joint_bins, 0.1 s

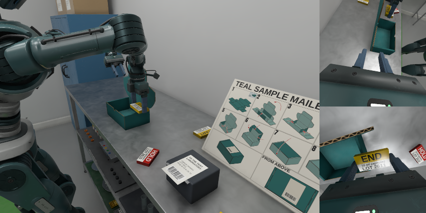R joints 105 32 -120 100 -80 67 -116, 460 -141 117, 0 0 -100, -2 -100 0, 89. L joints 91 54 -101 83 140 -61 -77, 522 192 188, 2 -74 -67, -100 -3 0, 36. Torso joints 463. Base. Camera 78 -884 474, 51 76 -40, 83 -56 -1

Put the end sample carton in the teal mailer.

124 115 132 120 129 129 133 201 128 128 128 128 128 128 128 83 128 128 128 128
